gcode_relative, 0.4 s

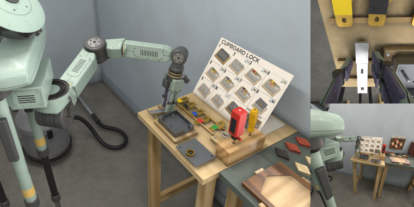R 676 203 35, -21 -9 -97, 41 -91 0, 38. Base. Camera 464 -1026 932, 10 81 -58, 99 -12 0

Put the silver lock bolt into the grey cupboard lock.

G91 G1 X-0.9 Y-0.7 Z-3.9
